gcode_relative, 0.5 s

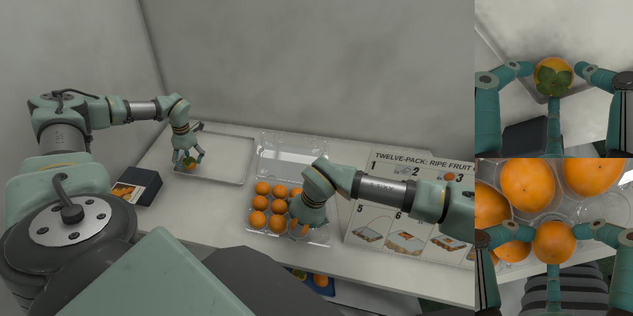R 421 76 40, 0 0 -100, -42 -91 0, 49, tips 0 -32 134, 29 15 136, -29 15 136. L 396 548 46, 0 0 -100, 50 -87 0, 58, tips 0 37 146, 32 -18 146, -32 -18 146. Base. Head 39 46. Camera 90 54 625, 54 43 -72, 62 -78 0

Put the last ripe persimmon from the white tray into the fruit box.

T1 G91 G1 X0.0 Y0.0 Z3.0 A0.0 B0.0 C0.0 S56.2
T1 M100 (thumb) 0.0 -6.3 5.8
T1 M100 (index) 6.1 3.2 5.7
T1 M100 (middle) -7.0 4.0 7.3
T2 G91 G1 X-0.4 Y0.4 Z-4.5 A0.0 B0.0 C0.0 S37.8
T2 M100 (thumb) 0.0 -3.2 0.3
T2 M100 (index) -3.8 1.9 -0.2
T2 M100 (middle) 3.7 2.3 -0.2
